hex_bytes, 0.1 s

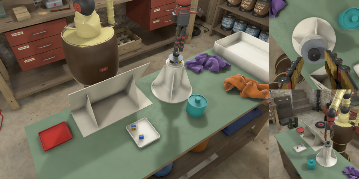R 210 549 916, -1 100 0, 3 0 -100, 48. Camera 1637, -1 68 73, 100 2 0

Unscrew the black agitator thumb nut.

7F57F48687FD819803A2D
